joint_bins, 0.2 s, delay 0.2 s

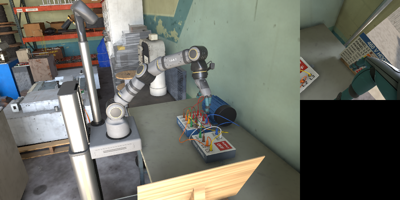R joints 2 42 -76 52 33 94 31, 429 -301 362, 0 33 -94, 1 -94 -33, 81, tips 13 -11 103, 17 85 105, 4 88 105. Torso joints 587. Base. Camera 39 -1062 764, 18 89 -41, 97 -23 -6

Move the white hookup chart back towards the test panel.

129 128 128 128 128 128 128 255 128 128 128 128 128 128 128 128 128 128 124 118 128
